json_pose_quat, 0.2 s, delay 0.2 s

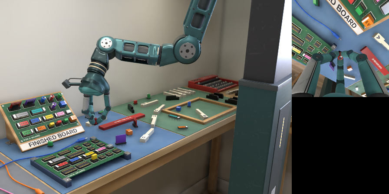R 357 273 77, 1 0 -100, 13 -99 0, 8, tips 0 -12 152, 10 6 152, -10 6 152. Base. Camera -404 1022 469, 57 -77 -28, -80 -60 2
{"arm": {"position": [0.357, 0.273, 0.077], "rotation": [0.000, -0.998, -0.063, -0.003], "gripper": 0.008, "thumb": [0.000, -0.012, 0.152], "index": [0.010, 0.006, 0.152], "middle": [-0.010, 0.006, 0.152]}, "base": [0.000, 0.000, 0.000]}

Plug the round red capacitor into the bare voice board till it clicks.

{"arm": {"position": [0.339, 0.311, 0.081], "rotation": [0.000, -0.914, -0.406, -0.002], "gripper": 0.011, "thumb": [0.000, 0.007, 0.140], "index": [-0.015, -0.009, 0.132], "middle": [0.015, -0.009, 0.133]}, "base": [0.000, 0.000, -0.001]}
